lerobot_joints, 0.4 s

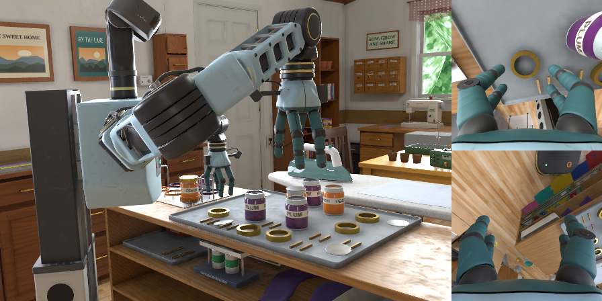R joints 129 76 -98 114 -68 114 132, 367 -330 315, 0 0 -100, 0 100 0, 112, tips 19 -66 131, 19 66 131, -19 66 131, -19 -66 131. L joints 90 102 -97 131 85 -85 140, 321 386 95, 1 0 -100, 36 -93 0, 67, tips 19 41 131, 19 -42 131, -19 -42 131, -19 42 131. Torso joints 700. Base. Camera 112 -1116 445, 15 98 -14, 99 -16 -4
{"right_j1.pos": 129.2, "right_j2.pos": 76.0, "right_j3.pos": -97.5, "right_j4.pos": 113.9, "right_j5.pos": -67.8, "right_j6.pos": 113.5, "right_j7.pos": 132.1, "right_grip.pos": 100, "right_thumb_x.pos": 18.6, "right_thumb_y.pos": -65.9, "right_thumb_z.pos": 131.1, "right_index_x.pos": 18.6, "right_index_y.pos": 65.8, "right_index_z.pos": 131.2, "right_middle_x.pos": -18.6, "right_middle_y.pos": 65.7, "right_middle_z.pos": 131.2, "right_ring_x.pos": -18.6, "right_ring_y.pos": -65.7, "right_ring_z.pos": 131.2, "left_j1.pos": 90.5, "left_j2.pos": 101.8, "left_j3.pos": -97.1, "left_j4.pos": 131.0, "left_j5.pos": 85.4, "left_j6.pos": -84.7, "left_j7.pos": 140.3, "left_grip.pos": 60, "left_thumb_x.pos": 19.0, "left_thumb_y.pos": 41.3, "left_thumb_z.pos": 130.9, "left_index_x.pos": 18.6, "left_index_y.pos": -41.5, "left_index_z.pos": 130.8, "left_middle_x.pos": -18.6, "left_middle_y.pos": -42.2, "left_middle_z.pos": 131.1, "left_ring_x.pos": -18.6, "left_ring_y.pos": 41.8, "left_ring_z.pos": 130.9, "t1.pos": 699.5, "forward.pos": 0.0, "left.pos": 0.0, "turn_left.pos": 0.0}

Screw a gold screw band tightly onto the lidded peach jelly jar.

{"right_j1.pos": 129.2, "right_j2.pos": 76.1, "right_j3.pos": -97.6, "right_j4.pos": 114.2, "right_j5.pos": -67.9, "right_j6.pos": 113.4, "right_j7.pos": 132.1, "right_grip.pos": 100, "right_thumb_x.pos": 18.6, "right_thumb_y.pos": -65.8, "right_thumb_z.pos": 131.2, "right_index_x.pos": 18.6, "right_index_y.pos": 65.7, "right_index_z.pos": 131.2, "right_middle_x.pos": -18.6, "right_middle_y.pos": 65.7, "right_middle_z.pos": 131.2, "right_ring_x.pos": -18.6, "right_ring_y.pos": -65.7, "right_ring_z.pos": 131.2, "left_j1.pos": 91.1, "left_j2.pos": 102.6, "left_j3.pos": -103.0, "left_j4.pos": 131.0, "left_j5.pos": 82.0, "left_j6.pos": -81.2, "left_j7.pos": 139.9, "left_grip.pos": 60, "left_thumb_x.pos": 19.0, "left_thumb_y.pos": 41.1, "left_thumb_z.pos": 131.0, "left_index_x.pos": 18.6, "left_index_y.pos": -41.8, "left_index_z.pos": 130.8, "left_middle_x.pos": -18.6, "left_middle_y.pos": -42.9, "left_middle_z.pos": 130.9, "left_ring_x.pos": -18.6, "left_ring_y.pos": 41.4, "left_ring_z.pos": 130.9, "t1.pos": 700.9, "forward.pos": -0.1, "left.pos": 0.0, "turn_left.pos": 0.0}
